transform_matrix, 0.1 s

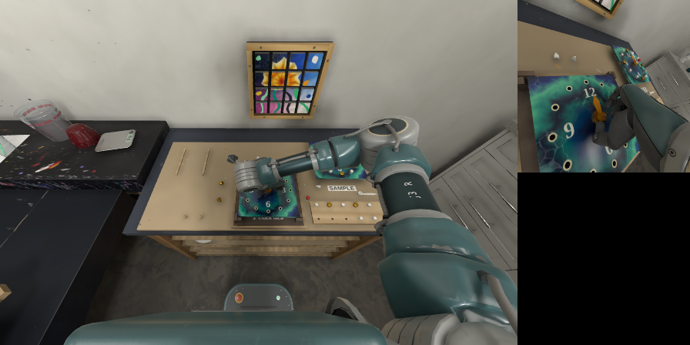R 472 -39 870, -1 1 -100, 67 -74 -1, 18, tips 18 25 108, 16 72 110, 7 44 74, -10 40 66, -21 39 60. Base. Head 0 54. Camera 127 -2 1453, 59 0 -81, 0 -100 0
matrix: 0.738 0.675 -0.010 0.472 0.675 -0.738 0.010 -0.039 0.000 -0.014 -1.000 0.870; gripper: 0.018; thumb: 0.018 0.025 0.108; index: 0.016 0.072 0.110; middle: 0.007 0.044 0.074; ring: -0.010 0.040 0.066; little: -0.021 0.039 0.060
base: 0.000 0.000 0.000
head: -0.001 0.941

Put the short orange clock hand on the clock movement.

matrix: 0.738 0.675 -0.009 0.472 0.675 -0.738 0.010 -0.039 0.000 -0.013 -1.000 0.880; gripper: 0.021; thumb: 0.017 0.023 0.107; index: 0.016 0.072 0.108; little: -0.021 0.038 0.059
